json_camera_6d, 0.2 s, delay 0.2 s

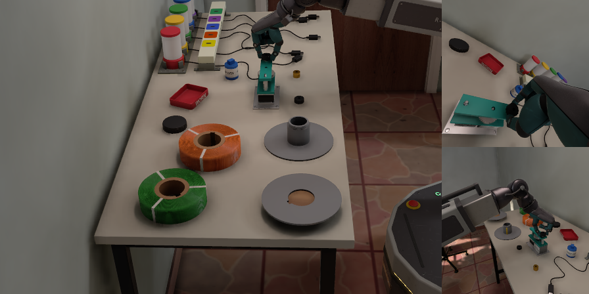R 124 -252 1825, 7 82 57, -87 -23 43, 4, tips 14 29 121, 17 64 122, 7 32 76, -8 29 69, -16 30 60. Base. Camera 954, -6 -82 -57
{"arm": {"position": [0.124, -0.252, 1.825], "rotation": [-0.483, 0.529, -0.698, -0.873, -0.230, 0.430], "gripper": 0.004, "thumb": [0.014, 0.029, 0.121], "index": [0.017, 0.064, 0.122], "middle": [0.007, 0.032, 0.076], "ring": [-0.008, 0.029, 0.069], "little": [-0.016, 0.030, 0.060]}, "base": [0.000, 0.000, 0.000]}

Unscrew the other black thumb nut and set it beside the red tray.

{"arm": {"position": [0.122, -0.252, 1.825], "rotation": [0.279, 0.531, -0.800, -0.958, 0.208, -0.196], "gripper": 0.000, "thumb": [0.017, 0.049, 0.115], "index": [0.019, 0.048, 0.118], "middle": [0.007, 0.032, 0.071], "ring": [-0.008, 0.028, 0.065], "little": [-0.016, 0.031, 0.058]}, "base": [0.000, 0.000, 0.000]}
